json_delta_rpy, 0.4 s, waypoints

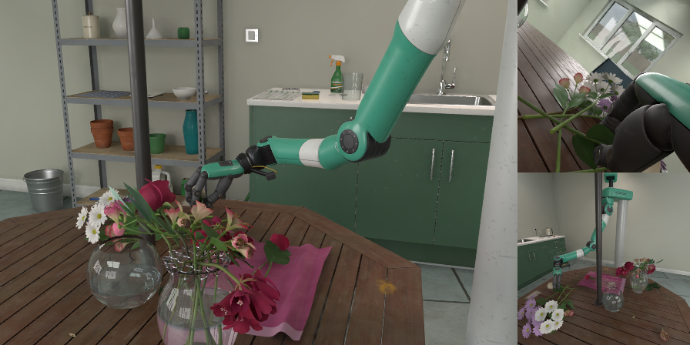R 658 291 801, 19 46 -86, 9 87 49, 0, tips 22 48 152, 29 66 154, 5 70 153. Camera -661 839 1299, 84 -47 -27, -49 -87 0

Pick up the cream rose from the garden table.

{"arm": {"position": {"x": -18.9, "y": -44.1, "z": 36.6}, "rotation": {"roll": 0.0, "pitch": 0.2, "yaw": 0.1}, "thumb": {"thumb_x": 0.0, "thumb_y": 7.1, "thumb_z": -2.0}, "index": {"index_x": -0.1, "index_y": -7.9, "index_z": -2.2}, "middle": {"middle_x": 0.3, "middle_y": -1.9, "middle_z": -1.1}}}
